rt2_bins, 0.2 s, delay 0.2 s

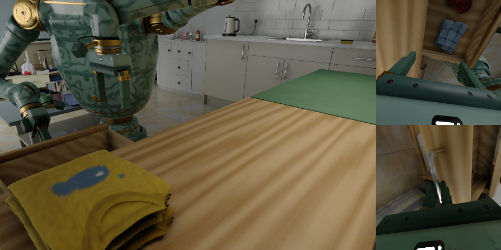R 381 -74 704, 42 58 -69, 39 57 72, 12. L 425 171 889, 1 -1 -100, -57 -82 0, 100. Base. Camera 1030 444 1083, -92 -11 -38, -13 99 1

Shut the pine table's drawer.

0 128 128 128 128 128 128 255 127 129 128 128 128 128 24 128 128 128
